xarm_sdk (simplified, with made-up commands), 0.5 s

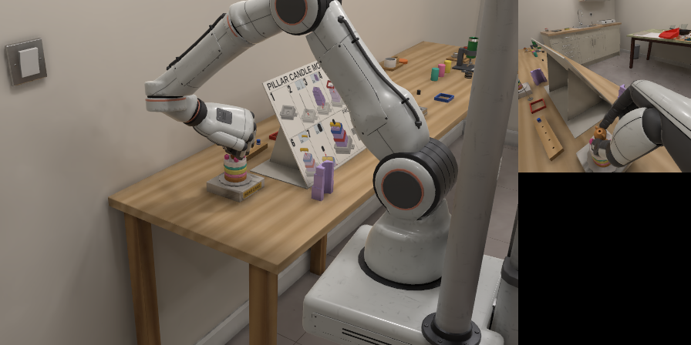R 587 -272 134, 27 -56 -78, -89 -46 2, 10, tips 23 44 177, 22 87 178, 9 63 95, -14 59 86, -30 57 78. Base. Camera -162 971 744, 43 -79 -43, -88 -48 0
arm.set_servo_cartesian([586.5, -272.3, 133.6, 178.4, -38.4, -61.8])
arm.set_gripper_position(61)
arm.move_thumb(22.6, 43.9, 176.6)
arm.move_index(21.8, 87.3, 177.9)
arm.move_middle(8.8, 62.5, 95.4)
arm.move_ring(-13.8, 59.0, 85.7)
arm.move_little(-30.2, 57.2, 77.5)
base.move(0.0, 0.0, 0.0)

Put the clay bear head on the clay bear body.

arm.set_servo_cartesian([586.2, -272.7, 132.1, 178.4, -38.4, -61.8])
arm.set_gripper_position(79)
arm.move_thumb(22.9, 41.2, 176.6)
arm.move_index(22.0, 89.8, 178.0)
arm.move_middle(8.8, 62.5, 94.5)
arm.move_ring(-14.1, 59.0, 84.8)
arm.move_little(-29.6, 57.3, 77.7)
